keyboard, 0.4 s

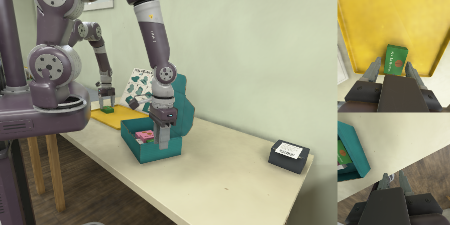R -9 300 592, 0 100 0, 46 0 -89, 30. L -386 410 1299, 0 100 -1, -72 -1 -69, 69. Base. Camera 451, 2 32 95, 100 -5 0

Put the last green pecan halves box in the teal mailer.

L> f12
